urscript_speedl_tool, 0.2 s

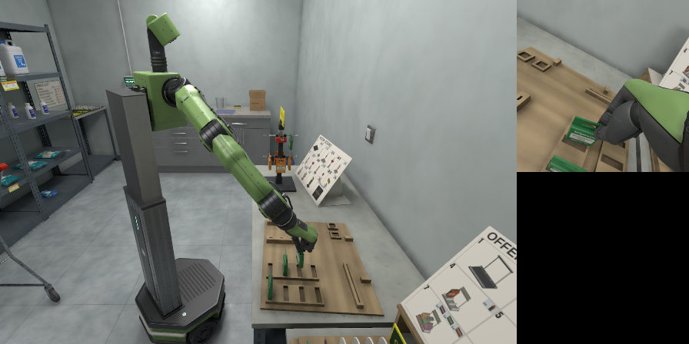R 155 594 681, 1 99 12, 100 0 -6, 0, tips 15 38 125, 17 50 125, 6 45 65, -10 42 57. Base. Camera 1579, 0 42 91, 100 -1 0

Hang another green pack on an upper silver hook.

speedl(in_tool([0.040, 0.097, -0.003, -0.27, -0.05, 0.03]), a=5)
rq_move(255)
set_thumb([0.000, 0.000, 0.000])
set_index([0.000, 0.000, 0.000])
set_middle([0.000, 0.000, 0.000])
set_ring([0.000, 0.000, 0.000])
set_base([0.000, 0.000, 0.00])
